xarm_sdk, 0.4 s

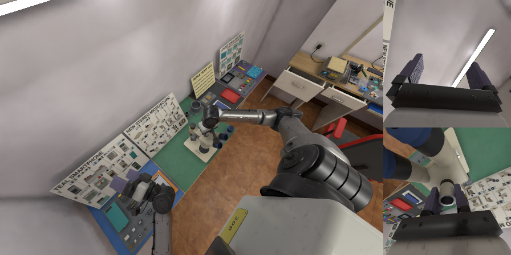R 352 -338 306, 0 0 -100, 33 94 0, 31. L 425 89 458, 94 31 16, -25 28 93, 94. Base. Camera 203 -47 972, 31 -34 -89, -74 -68 0
right.set_servo_cartesian([351.9, -337.9, 305.9, 179.9, -0.1, 160.8])
right.set_gripper_position(281)
left.set_servo_cartesian([424.6, 89.2, 457.6, 80.5, 19.6, 105.0])
left.set_gripper_position(846)
base.move(0.0, 0.0, 0.0)

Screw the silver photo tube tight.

right.set_servo_cartesian([352.6, -337.2, 305.9, 179.9, -0.2, 105.3])
right.set_gripper_position(228)
left.set_servo_cartesian([424.8, 89.2, 457.8, 80.4, 19.6, 105.0])
base.move(-0.2, 0.0, 0.0)
